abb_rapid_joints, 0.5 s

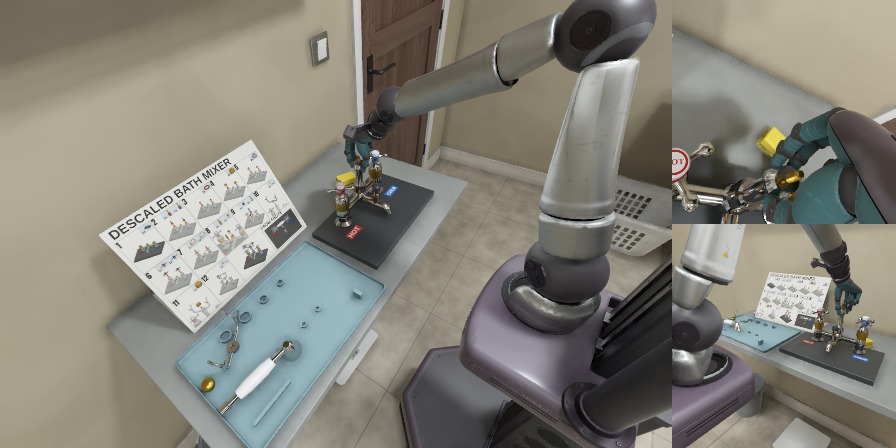R joints 39 23 33 101 -33 26 28, 585 -110 992, 0 0 -100, 97 -26 0, 22, tips 15 29 124, 24 67 125, 6 67 125, -10 40 62, -21 40 56. Torso joints 632. Base. Camera 121 470 1504, 50 -50 -71, -76 -64 -9
MoveAbsJ [39.3,22.6,32.8,100.7,-32.9,25.5,28.0], vmax, fine, tool0;
g_MoveTo 22.4;
Set_thumb [15.2,29.2,124.1];
Set_index [24.0,66.5,125.2];
Set_middle [6.4,66.6,125.1];
Set_ring [-9.9,40.0,62.4];
Set_little [-20.8,39.6,56.2];
Set_torso [631.8];
Set_base [0.0,0.0,0.0];

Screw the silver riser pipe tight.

MoveAbsJ [19.3,21.8,16.2,98.7,-46.2,37.1,66.6], vmax, fine, tool0;
g_MoveTo 6.2;
Set_thumb [18.3,54.9,114.9];
Set_index [22.2,54.1,121.6];
Set_middle [5.7,54.2,120.2];
Set_ring [-9.7,40.8,57.1];
Set_little [-21.2,40.6,52.1];
